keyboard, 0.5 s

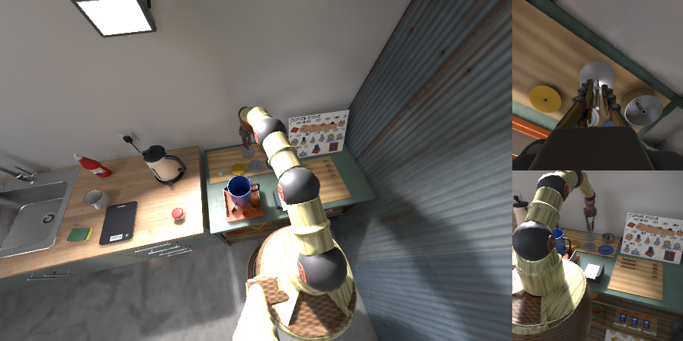R -56 954 753, 0 100 0, 67 0 74, 15. Base. Camera 1899, 0 87 50, 100 0 0

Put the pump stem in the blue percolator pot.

> r67 x15
